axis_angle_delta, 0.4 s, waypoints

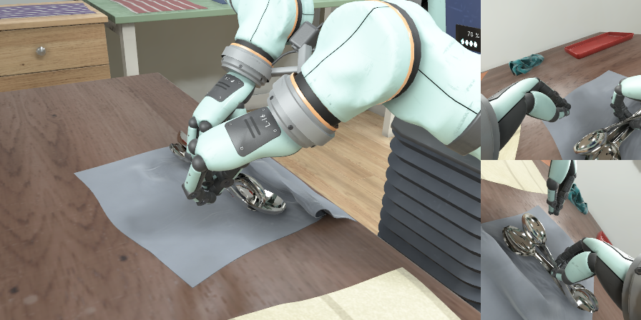R 602 -14 24, 0 0 -100, 98 19 0, 2, tips 13 32 104, 17 48 105, 4 45 104. L 655 82 61, -1 -52 -86, -100 0 1, 0, tips 11 -35 104, 19 -40 105, 4 -43 105. Base. Camera 820 452 290, -42 -79 -44, -88 47 1

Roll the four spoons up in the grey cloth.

right position: 0.0 0.0 -0.1; rotation: 0.06 -0.09 0.99 0.5; gripper: 0.0; thumb: 0.0 0.5 -0.2; index: 0.0 -0.3 -0.1; middle: 0.0 -0.4 -0.2
left position: 3.4 -1.6 -1.8; rotation: -0.14 -0.69 0.71 0.3; thumb: 0.1 -0.4 0.0; index: 0.0 0.0 0.0
